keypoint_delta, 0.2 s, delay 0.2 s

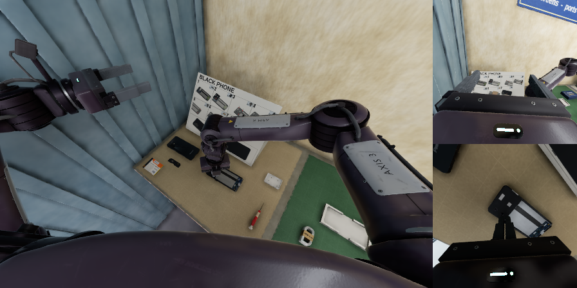R -4 627 292, 0 100 0, 99 0 16, 3. L -197 209 350, 78 7 63, 63 -7 -77, 110. Base. Head 5 54. Camera 1512, 0 81 59, 100 0 0

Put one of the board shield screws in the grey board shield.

R497500500496500500505500502 L500500500500500500500500500 B500500500 E501500
